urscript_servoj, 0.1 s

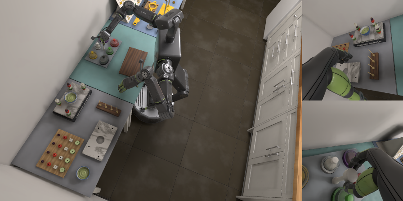R joints 96 25 -113 84 69 -94 130, 554 -207 124, -1 0 -100, 34 -94 -1, 37, tips 15 21 124, 24 73 125, 7 73 125, -10 43 56, -22 42 51. L joints 111 93 -59 133 -83 105 -131, 293 368 386, 0 -1 -100, -98 -19 0, 96, tips 15 12 123, 21 -106 124, 4 -106 125, -13 -107 122, -28 -104 102. Torso joints 431. Base. Camera 278 1006 1593, -11 -41 -91, -99 -2 12
servoj([1.6817, 0.4392, -1.9664, 1.4731, 1.2118, -1.6450, 2.2767]) # right
rq_move(157) # right
set_thumb([0.015, 0.021, 0.124]) # right
set_index([0.024, 0.073, 0.125]) # right
set_middle([0.007, 0.073, 0.125]) # right
set_ring([-0.010, 0.043, 0.056]) # right
set_little([-0.022, 0.042, 0.051]) # right
servoj([1.9332, 1.6260, -1.0229, 2.3209, -1.4561, 1.8320, -2.2803]) # left
rq_move(0) # left
set_thumb([0.015, 0.012, 0.123]) # left
set_index([0.021, -0.106, 0.124]) # left
set_middle([0.004, -0.106, 0.125]) # left
set_ring([-0.013, -0.107, 0.122]) # left
set_little([-0.028, -0.104, 0.102]) # left
set_torso([0.431])
set_base([0.000, 0.000, 0.0000])

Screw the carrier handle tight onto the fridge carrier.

servoj([1.7350, 0.5797, -2.0197, 1.6845, 1.0464, -1.3988, 1.9677]) # right
rq_move(159) # right
set_index([0.024, 0.072, 0.125]) # right
set_middle([0.007, 0.072, 0.125]) # right
set_ring([-0.010, 0.042, 0.056]) # right
set_little([-0.021, 0.041, 0.051]) # right
servoj([1.9339, 1.6230, -1.0220, 2.3174, -1.4565, 1.8347, -2.2813]) # left
set_torso([0.430])
set_base([0.000, 0.000, 0.0004])
